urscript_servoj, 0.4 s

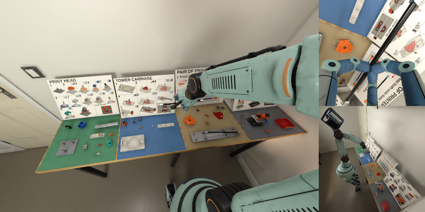R joints -4 -7 131 -4 22 7, 424 21 256, 47 1 -88, 88 0 47, 1, tips 0 -12 131, 5 4 132, -5 4 132. Torso joints 300. Base. Head -8 50. Camera 47 199 696, 64 -9 -77, -14 -99 0
servoj([-0.0640, -0.1146, 2.2789, -0.0733, 0.3842, 0.1203])
rq_move(253)
set_thumb([0.000, -0.012, 0.131])
set_index([0.005, 0.004, 0.132])
set_middle([-0.005, 0.004, 0.132])
set_torso([0.300])
set_base([0.000, 0.000, 0.0000])
set_head([-0.1379, 0.8731])

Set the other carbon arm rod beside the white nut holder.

servoj([-0.1113, 0.0177, 2.2463, -0.1053, 0.3304, 0.2020])
rq_move(223)
set_thumb([0.000, 0.007, 0.115])
set_index([-0.019, -0.010, 0.103])
set_middle([0.018, -0.010, 0.103])
set_head([-0.1349, 0.8735])
